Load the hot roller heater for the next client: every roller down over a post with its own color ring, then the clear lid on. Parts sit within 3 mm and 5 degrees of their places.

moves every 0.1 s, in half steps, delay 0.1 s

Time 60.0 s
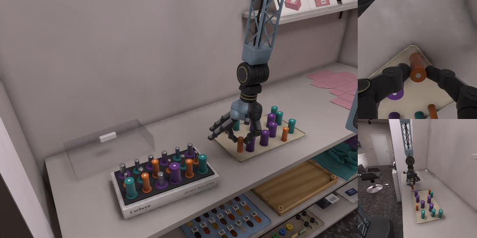C532 R553658469493600501403493522019t500478676i530614666m500521677r470617664e574475453

R425428470i500493504r500492506
R411442466t500511496i500493504r500492505
R403456463i500493504r500492505
R401464462i500492504e425478421
R398472462i500493504r500493504e425488421
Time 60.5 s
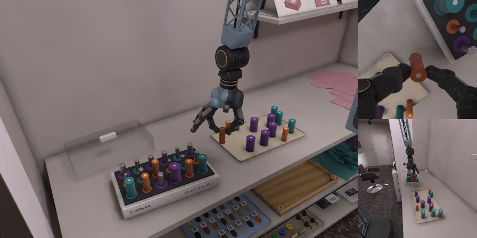C532 R530643461493600501403493522019t500478676i530603672m500521678r470605672e558463434

R396478458i500494503e430496428
R398484462i500495502e435502432
R396490462e437510433
R395496461i500497501r500498501e441516436
R399500459e445520438
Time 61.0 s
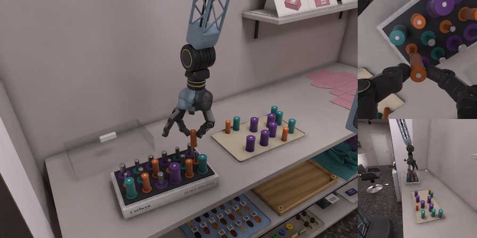C532 R502640450494600501403494522019t500478676i530596676m500521678r470600674e541465415

R413504465e454522449
R430508472e463524462
R453510483e475522477
R470510490e485516487
R487506496e494508496
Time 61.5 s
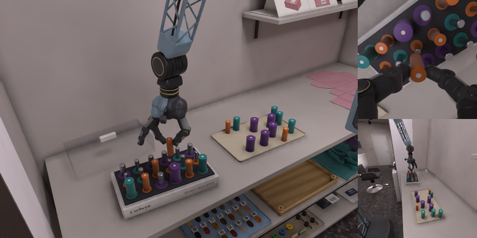C532 R485642443494600501403494522019t500478676i530595676m500521678r470599675e531471406

Re500500500
hold
hold
R501512502501500502500
R503524501500500504500
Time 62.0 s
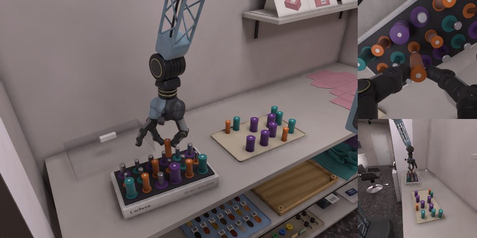C532 R485643443493600502403493522019t500478676i530595676m500521678r470599675e531471406

R503530501
R501528502
R500534500
R499540498
R500544500
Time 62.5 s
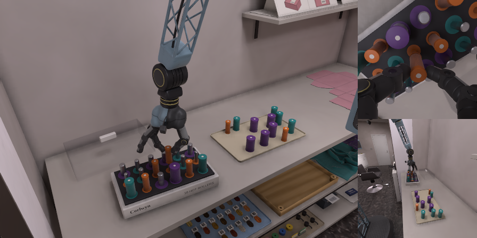C532 R485652443492600501403492522019t500478676i530595676m500521678r470599675e530479410

R503542501
R501534502
R500524500
hold
hold
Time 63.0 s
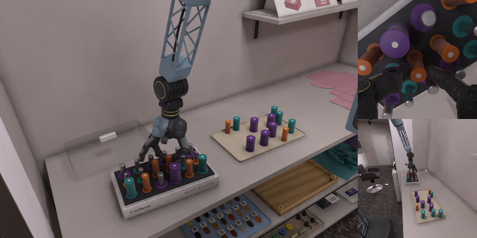C532 R485660443492600501403492522019t500478676i530595676m500521678r470599675e528485412

R501500502
hold
Rt500508497m500487495r500499500
R501502502t500503499m500495499
Rt500499500m500501500r500501500
Rr500501500
Rt500499500m500501500
R500500500t500499500
R500494500t500497500m500503500
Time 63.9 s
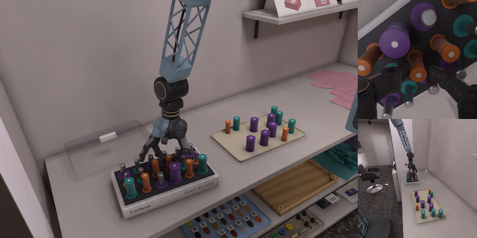C532 R485660443492600501403492522023t500476676i530595676m500523678r470599675e528485413

R500480500t500493500i500510495m500506500r500508495
R505466502i500519489m500505500r500514491
R529464513t500496500i500520488m500502500r500519487
R556470528i500518487r500516489
R580480540t500496500i500511492m500503500r500512491
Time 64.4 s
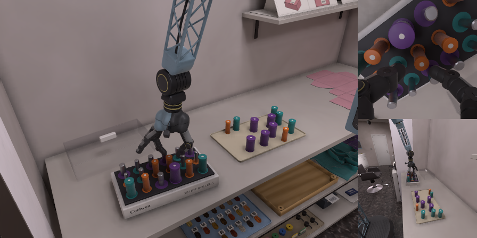C532 R491653446492600502403491522034t500470676i530615664m500528678r470617663e533478415

R593488547t500493500i500508494m500506500r500507494
R598496549499500498500t500494500i500505497m500506500r500503497
R599498551i500503498r500504496
R599500551i500501499
R602502552r500505496
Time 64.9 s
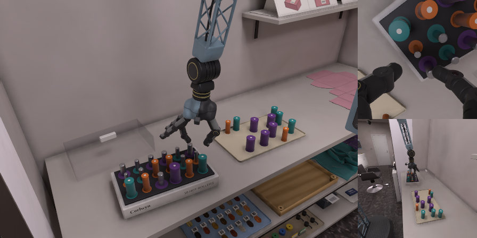C532 R516652459492600501403492522046t500464676i530624658m500534678r470621661e549473432

R601504550i500501499
R598504549i500503497
R601506550
R601506550
R601508550501500497500
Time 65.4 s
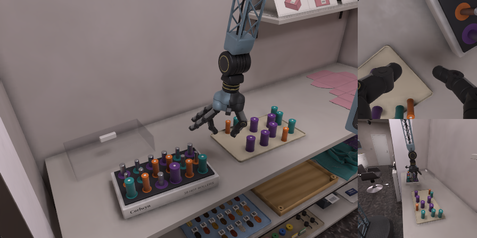C532 R543653473492600501403492522046t500464676i530622659m500534678r470625657e570472449

R598510549
R598512549
R599514551
R599518551
R596522548499502498500
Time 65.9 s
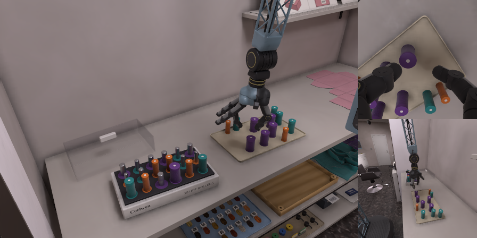C532 R570657486493600501403493522046t500464676i530622659m500534678r470625657e591475461

R585526540
R568526533
R546524524
R527520513
R510510506
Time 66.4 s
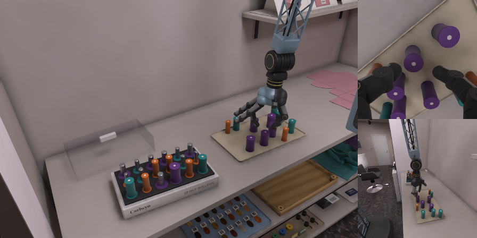C532 R586663494493600501403494523046t500464676i530622659m500534678r470625657e604481468

hold
hold
hold
R499526498
R501548497
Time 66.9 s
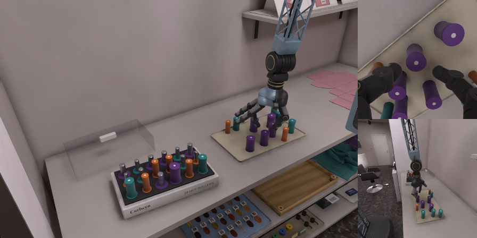C532 R586665494494600501403494523046t500464676i530622659m500534678r470625657e604483468

R501548497
R501530502t500502500i500502498m500498500
R500516500t500505500m500495500
R499508498
Rt500505500i500503497m500495500
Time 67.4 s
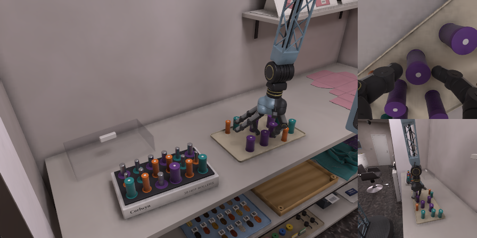C532 R586673494494600501403494523040t500467676i530621660m500530678r470625657e604491470

Rt500505500m500495500
Rt500505500m500495500
R500498500t500501500m500499500
R500486500t500504498i500502498m500492497r500497502
R500470500t500509497i500498501m500485495r500494506
R499448498t500512496i500494504m500482494r500493506
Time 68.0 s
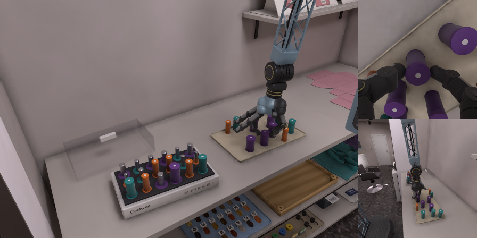C532 R586671494494600501403494522033t500470676i530620661m500527678r470623658e604488470

R494432496i500493505r500492506e493436477
R470420490i500495503m500483495r500492506
R445420480i500498501r500492506
R424430473i500501499r500492505
R411444470i500503498r500492505
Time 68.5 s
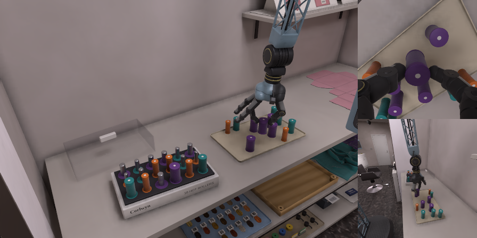C532 R578652491493600502403493523032t500471675i530604672m500526678r470612667e596470460

R403458468r500492505
R401466467500500500500r500492505
R399474463m500483494r500492505
R397476464
R396482467
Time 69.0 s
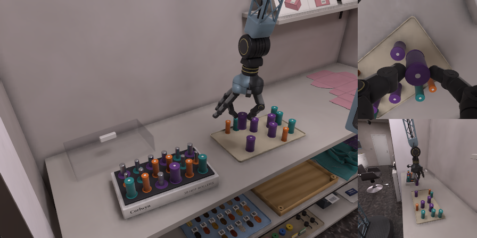C532 R552643482494600501403494523032t500471675i530605672m500526678r470600675e576463448

R397486464
R397490464i500503498r500500499e424502446
R395492465
R397498464
R400502465r500497501
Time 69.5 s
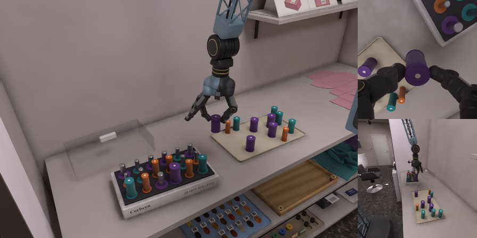C532 R524640473494600501403494523032t500471675i530604673m500526678r470598675e556465433

R411506470
R428508476
R452510484
R472508489
R489504496
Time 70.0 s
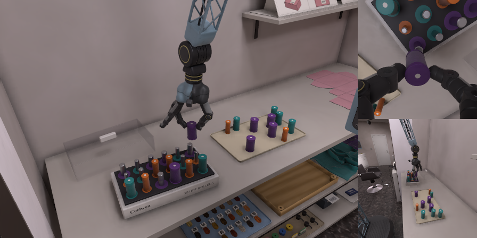C532 R505642466494600502403494523032t500471675i530605672m500526678r470595676e545470426

R497500499
hold
hold
R500512500501500502500
R499526498
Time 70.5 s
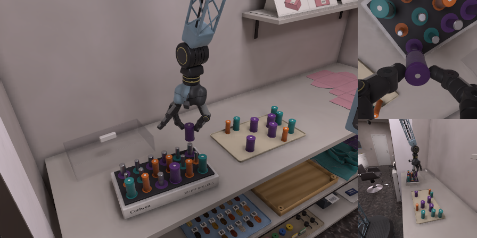C532 R504643466494600502403493523032t500471675i530605672m500526678r470595676e545470426

R500530500
R500528500
R502532499
R502542499
R500546500
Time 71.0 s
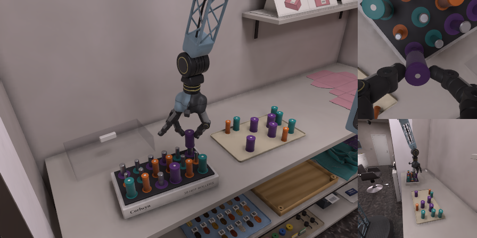C532 R504652466493600502403493523032t500471675i530605672m500526678r470595676e543478429

R498542501
R500532500
R501522502
R501512502501500502500
hold
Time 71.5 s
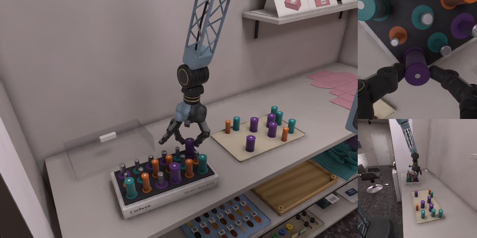C532 R504660466493600502403493523031t500471675i530605672m500526677r470595676e542485431

hold
R500502500t500509498m500487496
Rt500503499i500501499m500496499
Rt500499500i500501500m500501500
Ri500501500
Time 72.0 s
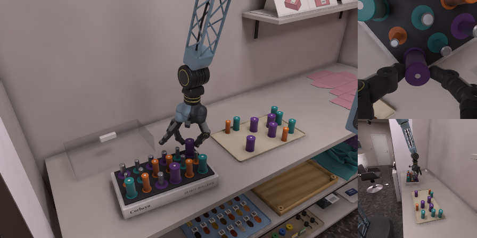C532 R504660466493600502403492523033t500470675i530603673m500527678r470595676e542485431

R501500502t500499500
R501494502t500499500m500501500
R500480500t500497500i500501499m500503500r500502499
R504468500t500494500i500508495m500506500r500511494
R529464508t500494500i500508495r500517491
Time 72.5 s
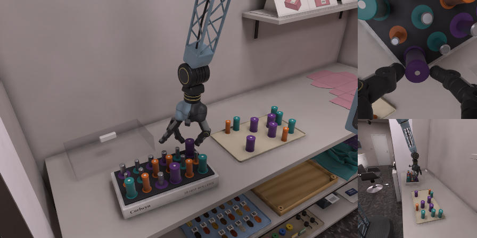C532 R504657466493600502403492523040t500467676i530604673m500531678r470597675e543481431

R558470518499498498500t500502500i500521484m500498500r500527482
R583480528499496498500t500502500m500497500
R598490531500496500500t500507499i500510492m500491498r500510493
R606494532500496500500t500501500i500505495m500499500r500505496
R606498534498496501500i500502498
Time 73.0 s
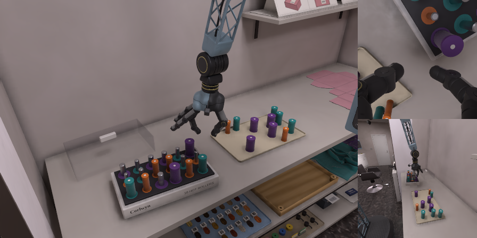C532 R526652473493600502402493520035t500469675i530623659m500527677r470624658e558474441

R604500533497494499500t500503499i500500499m500495499r500499500
R605502535499494498500t500500501i500503497m500500501r500502498
R605502530t500501500i500503497m500498500r500503497
R604504533500496500500t500505499i500502498m500493498r500502498
R605506535500496500500t500501500i500505496m500499500r500504496
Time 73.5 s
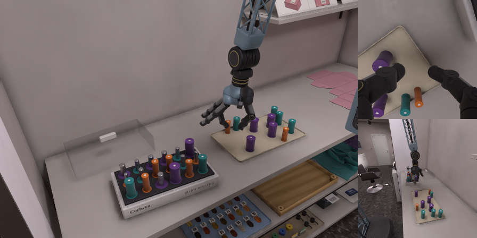C532 R554652482493600501401493515032t500470675i530620661m500525677r470620661e580472454

R606508534500496500500m500502501e576502536
R605508530499496498500i500505496r500505496e577504533
R603510531499494498500i500504496e583508532
R604512533i500502498r500505496e587510530
R605514535500496500500m500501500e588514528
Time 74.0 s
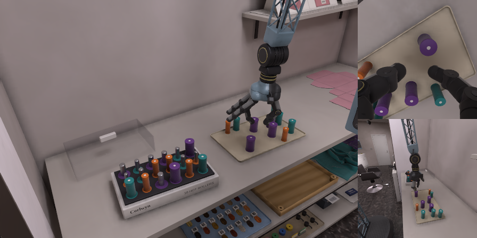C532 R582655491493600501401493511033t500471675i530624657m500527678r470624658e602473464

R604518533500496500500
R600522530500496500500
R587524526500496500500r500502498
R572524522500496500500
R547524514
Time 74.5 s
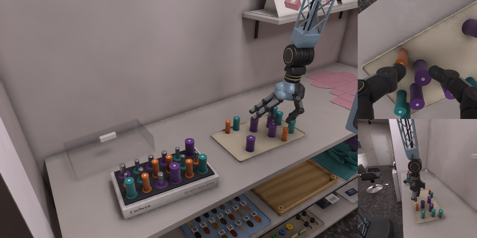C532 R606661499493600500400493506034t500470675i530624657m500527678r470623659e624479470

R527520509502498499500
R512512505
hold
hold
hold
R499524498
